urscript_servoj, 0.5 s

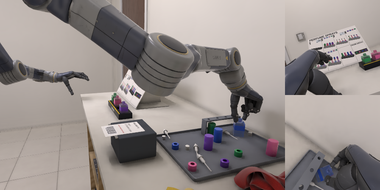R joints 85 60 -78 65 43 -50 27, 471 -638 912, 6 0 -100, 73 -69 4, 13, tips 15 27 124, 15 67 125, 6 43 74, -10 41 65, -22 40 57. L joints 16 43 25 35 65 -90 -84, 604 198 929, 16 -73 -66, -57 48 -66, 96, tips 15 12 123, 21 -106 124, 4 -106 125, -13 -107 122, -28 -104 102. Torso joints 654. Base. Camera -263 -584 1149, 89 39 -24, 41 -91 1
servoj([1.4891, 1.0416, -1.3550, 1.1305, 0.7539, -0.8734, 0.4653]) # right
rq_move(221) # right
set_thumb([0.015, 0.027, 0.124]) # right
set_index([0.015, 0.067, 0.125]) # right
set_middle([0.006, 0.043, 0.074]) # right
set_ring([-0.010, 0.041, 0.065]) # right
set_little([-0.022, 0.040, 0.057]) # right
servoj([0.2860, 0.7479, 0.4295, 0.6116, 1.1386, -1.5791, -1.4692]) # left
rq_move(0) # left
set_thumb([0.015, 0.012, 0.123]) # left
set_index([0.021, -0.106, 0.124]) # left
set_middle([0.004, -0.106, 0.125]) # left
set_ring([-0.013, -0.107, 0.122]) # left
set_little([-0.028, -0.104, 0.102]) # left
set_torso([0.654])
set_base([0.000, 0.000, 0.0000])

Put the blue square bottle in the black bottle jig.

servoj([1.4704, 1.0847, -1.3220, 1.1602, 0.7362, -0.9873, 0.6166]) # right
rq_move(179) # right
set_thumb([0.016, 0.018, 0.124]) # right
set_index([0.015, 0.076, 0.125]) # right
set_ring([-0.010, 0.040, 0.066]) # right
set_little([-0.021, 0.039, 0.059]) # right
servoj([0.2875, 0.7494, 0.4292, 0.6048, 1.1380, -1.5776, -1.4740]) # left
set_torso([0.655])
set_base([0.000, 0.000, 0.0001])
